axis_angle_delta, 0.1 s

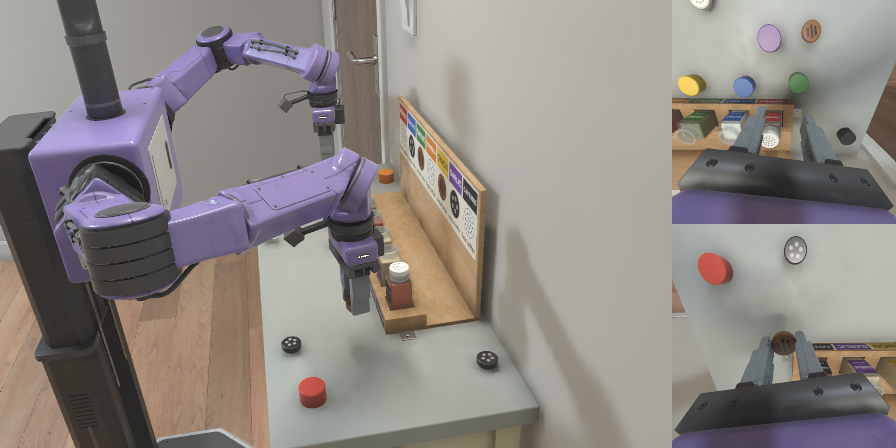R 439 -304 96, 0 0 -100, -18 98 0, 32. L 463 227 136, 1 0 -100, 16 99 0, 48. Base. Camera 340 -1089 660, 9 88 -47, 99 -13 -7

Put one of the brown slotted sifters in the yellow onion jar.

right position: 2.1 5.5 2.6; rotation: 0.82 -0.56 -0.09 0.4; gripper: 2.2
left position: -5.3 2.1 -3.0; rotation: -0.02 1.00 -0.01 0.4
base: 0.0 0.0 0.0
